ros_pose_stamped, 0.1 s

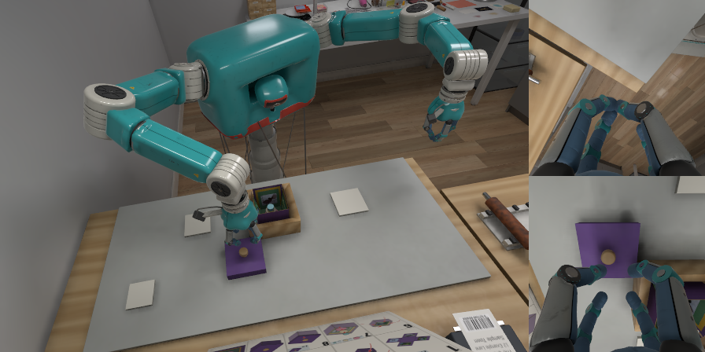R 482 -369 112, -1 1 -100, -32 95 1, 38, tips 0 -25 123, 26 0 123, 0 26 123, -26 0 123. L 577 238 162, 0 0 -100, -62 -79 0, 0, tips 0 5 123, 9 0 123, 0 -9 123, -46 0 123. Base. Camera 870 -512 729, -61 35 -72, 57 82 -9
right_pose: {position: {x: 0.4816, y: -0.3693, z: 0.1121}, orientation: {x: 0.163, y: -0.987, z: -0.007, w: 0.002}}
right_gripper: {position: 0.0375}
right_thumb: {thumb_x: 0.0000, thumb_y: -0.0254, thumb_z: 0.1232}
right_index: {index_x: 0.0262, index_y: 0.0000, index_z: 0.1229}
right_middle: {middle_x: 0.0000, middle_y: 0.0255, middle_z: 0.1228}
right_ring: {ring_x: -0.0261, ring_y: 0.0000, ring_z: 0.1228}
left_pose: {position: {x: 0.5773, y: 0.2383, z: 0.1618}, orientation: {x: 0.945, y: -0.327, z: 0.000, w: 0.001}}
left_gripper: {position: 0.0000}
left_thumb: {thumb_x: 0.0000, thumb_y: 0.0046, thumb_z: 0.1228}
left_index: {index_x: 0.0087, index_y: 0.0000, index_z: 0.1226}
left_middle: {middle_x: 0.0000, middle_y: -0.0088, middle_z: 0.1233}
left_ring: {ring_x: -0.0461, ring_y: 0.0000, ring_z: 0.1233}
base: {forward: 0.0000, left: 0.0000, turn_left: 0.000}

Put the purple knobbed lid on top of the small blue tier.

right_pose: {position: {x: 0.4903, y: -0.3858, z: 0.0955}, orientation: {x: 0.162, y: -0.987, z: -0.004, w: 0.000}}
right_thumb: {thumb_x: 0.0000, thumb_y: -0.0255, thumb_z: 0.1232}
right_index: {index_x: 0.0263, index_y: 0.0000, index_z: 0.1229}
right_middle: {middle_x: 0.0000, middle_y: 0.0257, middle_z: 0.1227}
right_ring: {ring_x: -0.0262, ring_y: 0.0000, ring_z: 0.1228}
left_pose: {position: {x: 0.5772, y: 0.2384, z: 0.1613}, orientation: {x: 0.945, y: -0.327, z: -0.001, w: 0.001}}
left_thumb: {thumb_x: 0.0000, thumb_y: 0.0024, thumb_z: 0.1218}
left_index: {index_x: 0.0052, index_y: 0.0000, index_z: 0.1210}
left_middle: {middle_x: 0.0000, middle_y: -0.0080, middle_z: 0.1234}
left_ring: {ring_x: -0.0465, ring_y: 0.0000, ring_z: 0.1229}
base: {forward: -0.0002, left: 0.0000, turn_left: 0.000}
